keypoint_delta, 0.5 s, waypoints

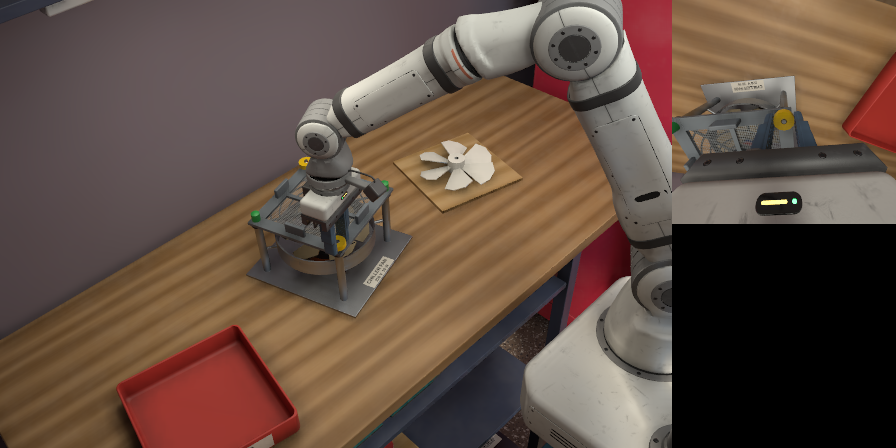R -72 790 843, -1 100 0, -51 -1 -86, 28. Camera 941, -6 66 74, 100 9 0

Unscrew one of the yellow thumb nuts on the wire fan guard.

R500499499508501513494500486
